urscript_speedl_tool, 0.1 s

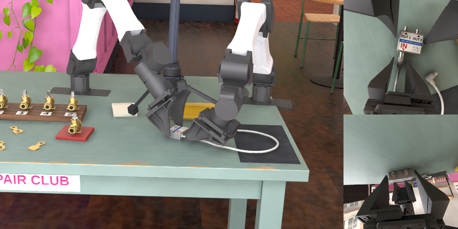R 19 574 1466, 60 73 -33, 48 0 88, 68. L 69 573 1423, -40 89 21, 48 2 88, 33. Camera 1390, 1 34 94, 100 -3 0

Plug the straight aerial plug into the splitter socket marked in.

speedl(in_tool([0.000, 0.000, 0.000, 0.00, 0.00, 0.00]), a=5) # right
rq_move(0) # right
speedl(in_tool([0.005, 0.001, 0.003, 0.00, 0.00, 0.00]), a=5) # left
rq_move(131) # left
